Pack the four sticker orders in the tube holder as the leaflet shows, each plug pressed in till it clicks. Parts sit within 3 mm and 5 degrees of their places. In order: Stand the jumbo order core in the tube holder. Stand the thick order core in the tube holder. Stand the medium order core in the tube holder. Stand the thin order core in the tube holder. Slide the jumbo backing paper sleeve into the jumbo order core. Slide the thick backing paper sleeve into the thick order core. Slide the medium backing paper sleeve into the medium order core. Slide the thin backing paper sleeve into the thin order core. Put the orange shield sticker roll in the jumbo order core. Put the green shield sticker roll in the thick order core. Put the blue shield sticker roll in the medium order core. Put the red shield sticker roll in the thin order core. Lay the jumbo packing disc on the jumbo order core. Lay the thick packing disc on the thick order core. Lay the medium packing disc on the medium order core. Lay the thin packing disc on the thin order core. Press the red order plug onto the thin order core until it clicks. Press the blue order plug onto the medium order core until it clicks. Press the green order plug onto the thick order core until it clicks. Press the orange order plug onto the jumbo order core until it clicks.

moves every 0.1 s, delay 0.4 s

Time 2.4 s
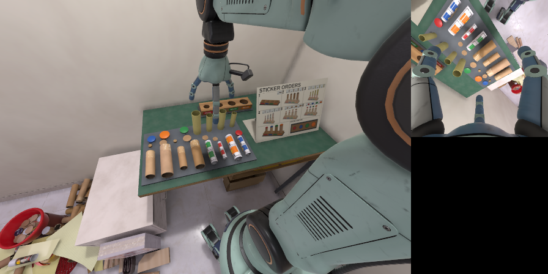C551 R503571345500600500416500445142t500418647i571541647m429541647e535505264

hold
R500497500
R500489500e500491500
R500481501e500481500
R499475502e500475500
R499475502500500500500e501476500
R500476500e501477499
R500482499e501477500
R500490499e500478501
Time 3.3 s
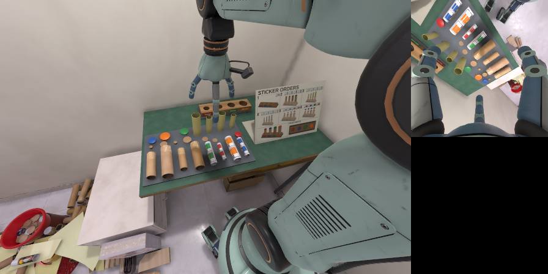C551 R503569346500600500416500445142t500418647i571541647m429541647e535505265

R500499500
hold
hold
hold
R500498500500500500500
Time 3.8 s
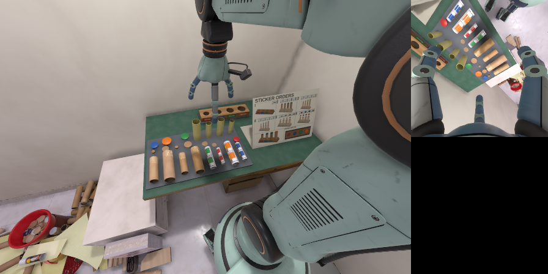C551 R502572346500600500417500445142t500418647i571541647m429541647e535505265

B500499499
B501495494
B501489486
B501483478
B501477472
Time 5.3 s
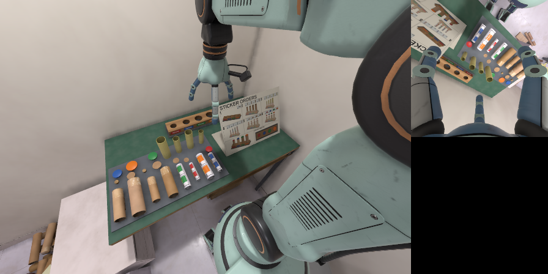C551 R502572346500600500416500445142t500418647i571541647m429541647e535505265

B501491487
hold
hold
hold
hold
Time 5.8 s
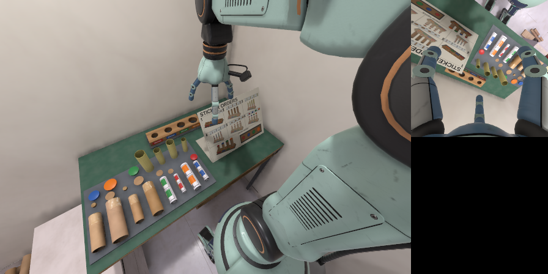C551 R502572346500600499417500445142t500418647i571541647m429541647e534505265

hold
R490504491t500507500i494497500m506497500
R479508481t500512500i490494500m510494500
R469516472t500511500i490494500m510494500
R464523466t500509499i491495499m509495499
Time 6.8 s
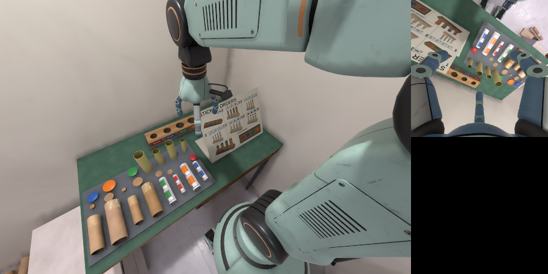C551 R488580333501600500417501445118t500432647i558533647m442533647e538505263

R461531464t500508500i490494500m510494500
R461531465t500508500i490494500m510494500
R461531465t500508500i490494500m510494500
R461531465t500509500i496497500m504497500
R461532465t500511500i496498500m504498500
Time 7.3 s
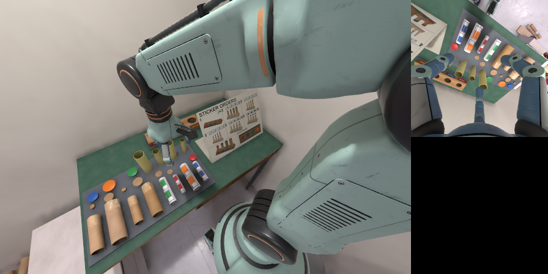C551 R465598312502600501417502445085t500444647i542524647m458524647e534505270

R460532465t500512500
R460532465t500502500i494497499m506497499
R461532464499500502500t500504500i499500500m501500500
R461532465
R462533465i502501500m498501500
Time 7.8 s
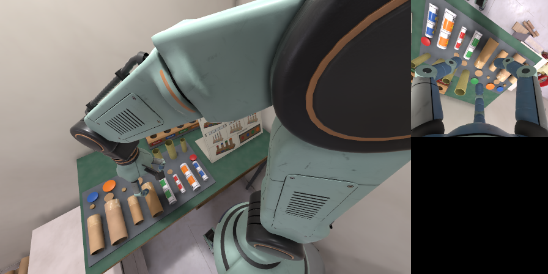C551 R444615293502600501417502445062t500459647i533519647m467519647e516508275

R461533465
R461533466
R462534466
R466532469
R470528473
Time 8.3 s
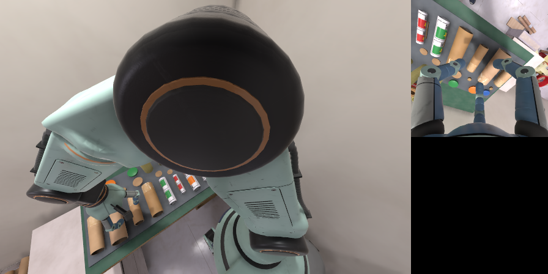C551 R423632274501600501417501445058t500462647i532519647m468519647e492517273

R477522480
R486516488
R493508494
hold
hold
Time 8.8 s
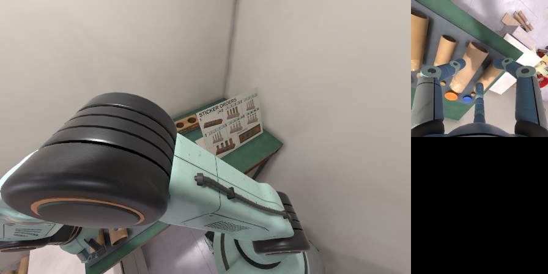C551 R407647259501600501417501445058t500463647i532519647m468519647e475528267

hold
Rt500488500i497498501m503498501
Rt500488500
Rt500488500i497498501m503498501
Rt500488500i497498501m503498501
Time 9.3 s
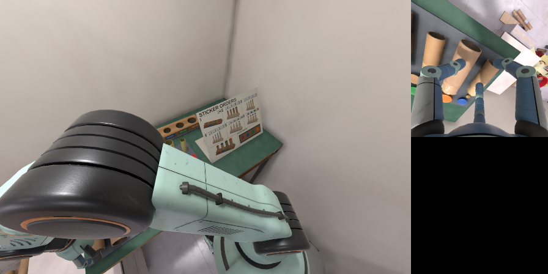C551 R404650257500600500417500445058t500463647i532519647m468519647e471532265

Rt500488499i496498501m503498501
Rt500489499m504498501
Rt500492500i496498501m504498501
Rt500495500i495497500m505497500
Rt500496500i495497499m506497499
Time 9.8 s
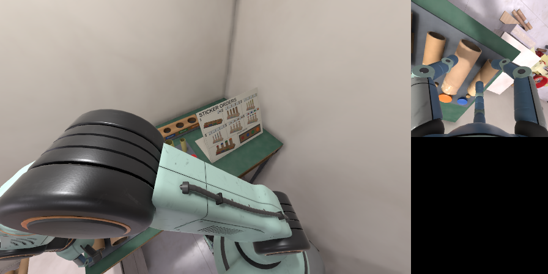C551 R404650257500600500417500445065t500443647i528516648m472516648e471532265

Rt500496500i494496499m506496499
Ri494497499m506497499
Rt500497500i495497499m506497499
Rt500497500i494497499m506497499
Rt500497500i495497499
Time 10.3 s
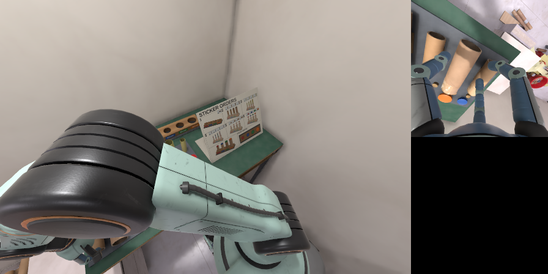C551 R404650257500600500417500445061t500435646i522513648m478513648e471532265

Rt500497500
Rt500497500
hold
Rt500499500
hold
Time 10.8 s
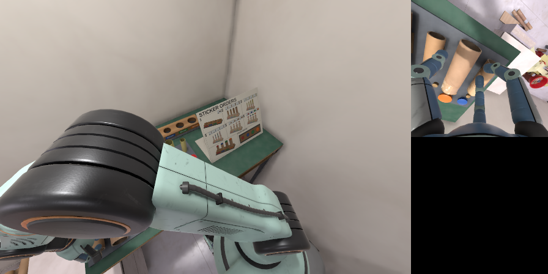C551 R404650257500600500417500445052t500429647i513508647m486508647e471532265

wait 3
R501511501
R502522503
R502525503
R502523502
R502520501
R502517501
R501511501
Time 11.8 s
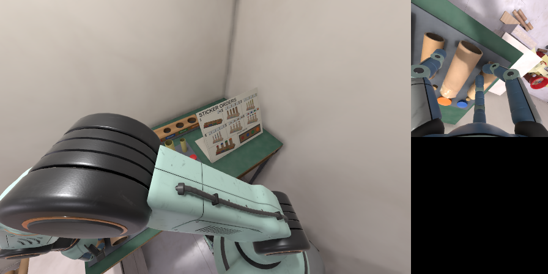C551 R405656258500600500417500445053t500427646i513508647m486508647e468535265

hold
R500500500
hold
Rt500510501
Rt500514502
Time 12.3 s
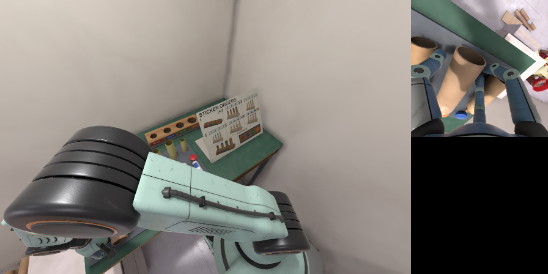C551 R406665258500600500417500445053t500427646i513508647m486508647e465538266

Rt500514502
Rt500511500
Rt500511500m500499500
Rt500512500i501498500m500498499
Rt500515500i501497500m501496499
Rt500515499i502495499m501495498
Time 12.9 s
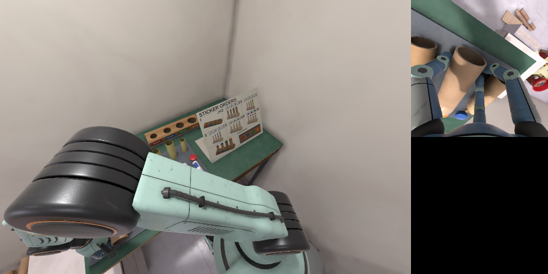C551 R406665258500600500417500445045t500440648i513508647m487508647e465538266

Rt500515499i502493498m501493497
Rt500515499i500492498m502491497
hold
hold
hold
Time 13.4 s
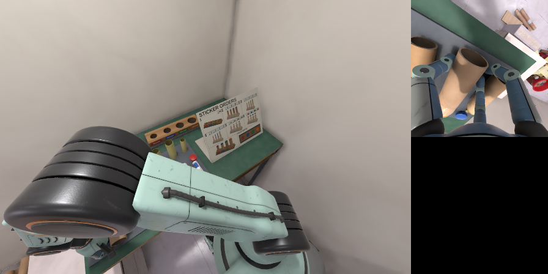C551 R406664258500600500417500445043t500445648i513510647m486510647e465538266

R500486500
R501471502
R505458510
R509451519
R513451530
R517457538
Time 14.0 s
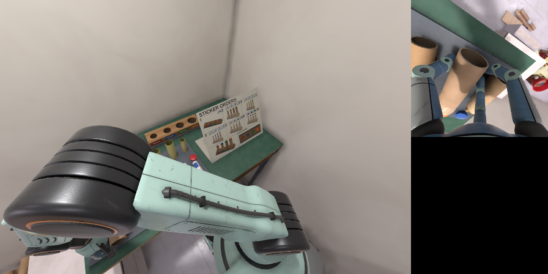C551 R406660259500600500417500445043t500445648i513510647m487510647e469535266

R519465544501498498500
R521470548503495497500
R522476550506489495500
R523480552508484493500
R523484553510481491500
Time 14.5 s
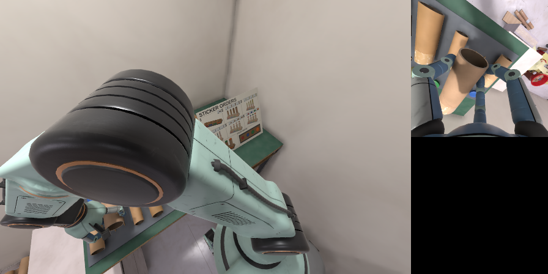C551 R412636273499600500417499444043t500445648i513510647m487510647e485522273

R522486554511480489500
R523489554512478486500
R523491555512477484500
R523493555511477481500
R523495555511477479500
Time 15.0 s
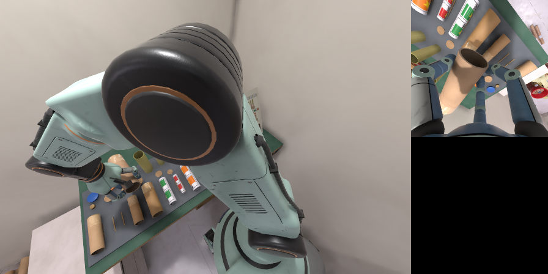C551 R425625301509599513435515426043t500445648i513510647m487510647e493518279

R522497555511477477500
R522498555510478475500
R523500555509480473500
R523501555508482471500
R522502555507484469500
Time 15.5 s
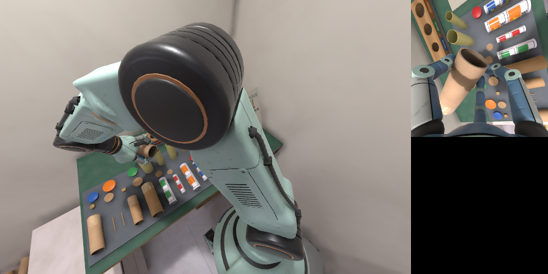C551 R437620328527590535475542413043t500445648i513510647m487510647e492519284

R522503555506487468500
R523504556505489468500
R523505556504491469500
R523506556503494470500
R523507556502496471500
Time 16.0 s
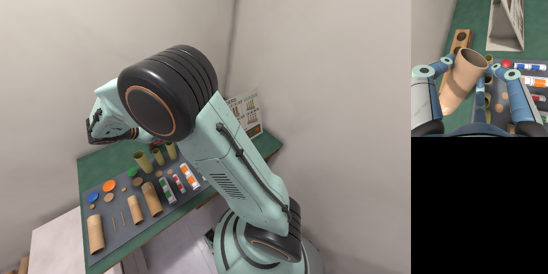C551 R451619361552560561536549421043t500445648i513510647m487510647e482530296

R524508557502497472500
R523509555501499475500
R522510551501500479500
R519510545501500483500
R514509534501500488500
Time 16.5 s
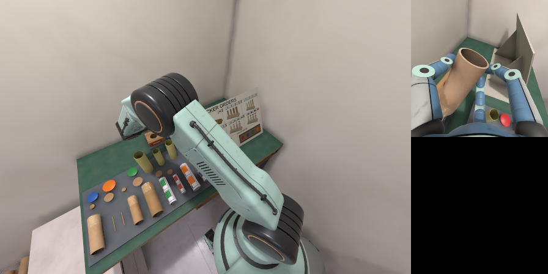C551 R465620392568524569565522428043t500445648i513510647m487510647e475549313

R509508522500500492500
R504505510
R501502503
R500501500
hold
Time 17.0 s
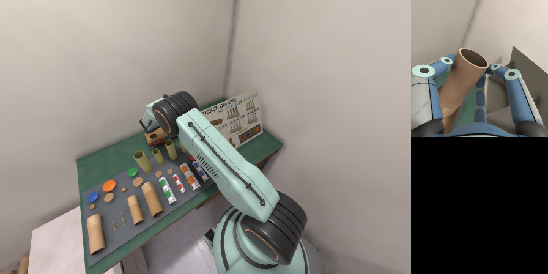C551 R475624415573502568568501427043t500445648i513510647m487510647e476566326

hold
hold
hold
hold
hold
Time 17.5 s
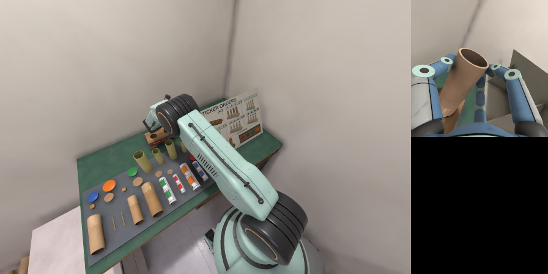C551 R476625416573500569569500427043t500445648i514510647m487510647e476567327

R499500500
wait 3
R503501501501500500500
R505503502
R504504501
R501504500
R500505500
R500508500
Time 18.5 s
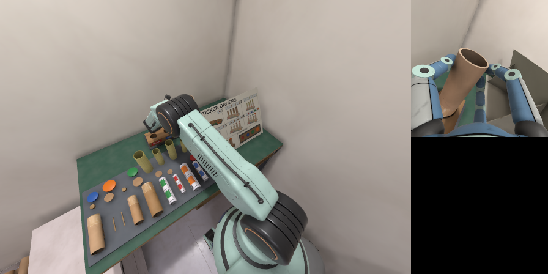C551 R477625417573500569569500427043t500445648i514510647m487510647e477567327

R500512500
R500515500
R500516500
R500515501
R500515500
